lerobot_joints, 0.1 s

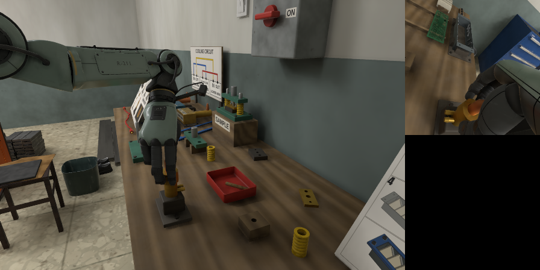R joints -43 29 57 -25 -114 135, 500 262 112, 0 1 -100, -12 -99 -1, 38, tips 20 26 149, 32 84 150, 8 83 150, -13 52 67. Torso joints 827. Camera 562 -252 396, 4 93 -35, 100 -5 -3
{"j1.pos": -42.8, "j2.pos": 28.7, "j3.pos": 57.5, "j4.pos": -24.8, "j5.pos": -113.7, "j6.pos": 135.4, "grip.pos": 33, "thumb_x.pos": 19.6, "thumb_y.pos": 26.4, "thumb_z.pos": 148.6, "index_x.pos": 31.8, "index_y.pos": 84.1, "index_z.pos": 150.2, "middle_x.pos": 7.6, "middle_y.pos": 83.0, "middle_z.pos": 149.5, "ring_x.pos": -13.5, "ring_y.pos": 51.6, "ring_z.pos": 67.5, "t1.pos": 827.0}

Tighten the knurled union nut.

{"j1.pos": -45.0, "j2.pos": 22.9, "j3.pos": 66.7, "j4.pos": -31.5, "j5.pos": -109.2, "j6.pos": 118.7, "grip.pos": 40, "thumb_x.pos": 19.3, "thumb_y.pos": 22.7, "thumb_z.pos": 148.6, "index_x.pos": 30.9, "index_y.pos": 88.3, "index_z.pos": 150.2, "middle_x.pos": 7.6, "middle_y.pos": 87.3, "middle_z.pos": 149.5, "ring_x.pos": -13.5, "ring_y.pos": 50.6, "ring_z.pos": 73.5, "t1.pos": 827.0}
